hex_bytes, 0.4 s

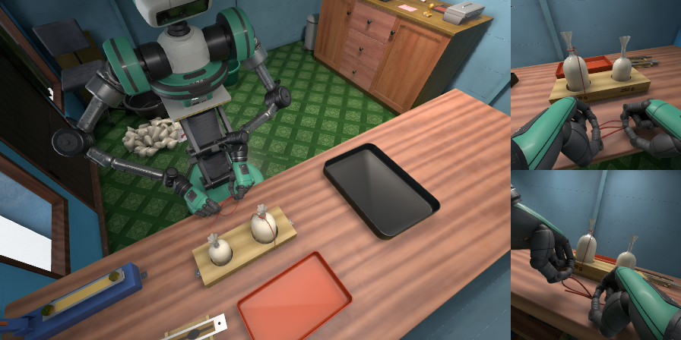R -175 780 408, 64 76 -12, 43 -49 -76, 0, tips 18 39 107, 19 50 108, 7 45 63, -10 43 56, -22 42 51. L -124 752 445, -40 86 -33, -58 4 81, 0, tips 18 -39 107, 20 -50 108, 6 -45 63, -10 -42 56, -22 -42 51. Base. Camera 796, -4 80 60, 100 5 0

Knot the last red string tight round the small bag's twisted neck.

83F80082A46C533C37FFF80080080080080080080080080080080080080080080080A85A8117E38B07E7FFF8008008008008008008008008007FD7EB7F1800800800800800800
